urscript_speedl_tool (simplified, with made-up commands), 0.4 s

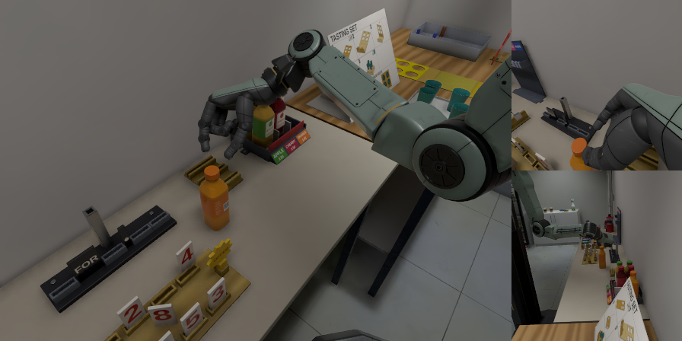R -71 405 510, -28 75 -60, -90 0 43, 20, tips 20 29 148, 20 83 150, 8 52 89, -13 49 80. Base. Camera 606, 1 68 74, 100 -2 0

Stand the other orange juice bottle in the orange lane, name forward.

speedl(in_tool([0.021, 0.000, 0.058, 0.33, 0.01, -0.38]), a=5)
rq_move(211)
set_thumb([0.000, 0.000, 0.000])
set_index([0.000, 0.000, 0.000])
set_middle([0.000, 0.000, 0.000])
set_ring([0.000, 0.000, 0.000])
set_base([0.000, 0.000, 0.000])
